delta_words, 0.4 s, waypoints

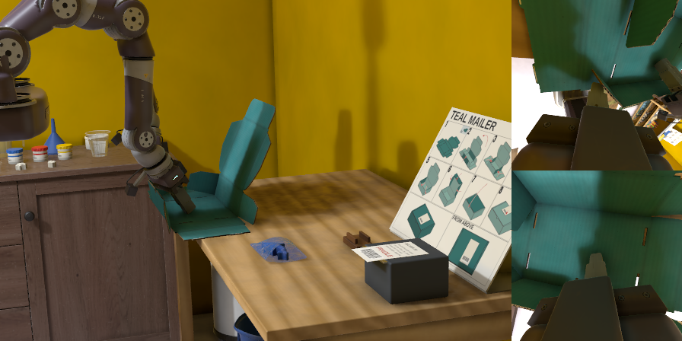R -186 522 2020, 44 84 32, 58 0 -81, 0. L -287 506 2198, 12 89 -45, 24 -46 -85, 0. Base. Camera 1322, -1 21 98, 100 4 0

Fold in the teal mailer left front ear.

R down 10 tipaway 0 open 1 L right 40 up 2 near 47 tipaway 0 B500500500
